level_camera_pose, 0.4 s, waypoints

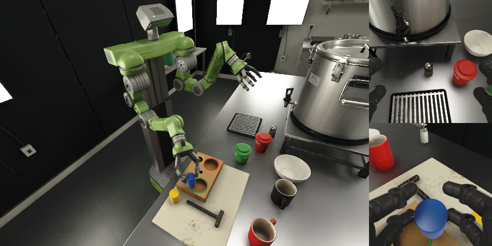R -21 607 429, 27 46 -85, -95 0 -30, 27, tips 18 -22 147, 18 22 146, -18 26 148, -18 -26 148. L 354 412 877, 63 61 -48, -60 -1 -80, 110, tips 18 63 147, 18 -63 147, -18 -63 147, -18 63 147. Base. Camera 751, -5 60 79, 100 8 0
R495652357527546415405500470027t500500500i500500500m500500500r500500500 L588603469563561452440499420110t500500500i500500500m500500500r500500500 B500500500

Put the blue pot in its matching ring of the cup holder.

R491653369533544417407500463028m500482494r500517494 B500501500
